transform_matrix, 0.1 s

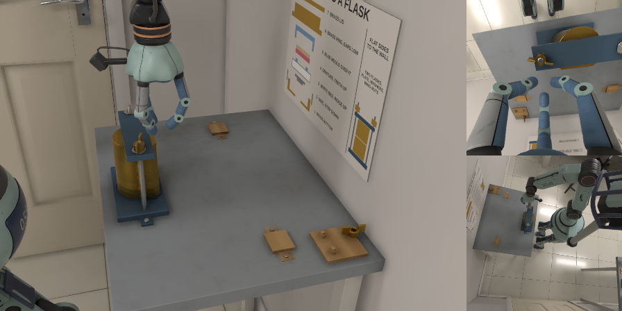R 331 -24 201, 0 0 -100, 61 79 0, 24, tips 0 -21 147, 17 10 147, -17 10 147. Base. Camera 245 -788 605, 24 82 -53, 96 -27 3
matrix: -0.793 0.609 0.003 0.331 0.609 0.793 0.001 -0.024 -0.002 0.003 -1.000 0.201; gripper: 0.024; thumb: 0.000 -0.021 0.147; index: 0.017 0.010 0.147; middle: -0.017 0.010 0.147
base: 0.000 0.000 0.000

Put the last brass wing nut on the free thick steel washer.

matrix: -0.715 0.699 0.009 0.369 0.699 0.716 0.000 -0.044 -0.007 0.006 -1.000 0.188; gripper: 0.026; thumb: 0.000 -0.022 0.147; index: 0.019 0.010 0.147; middle: -0.018 0.010 0.147
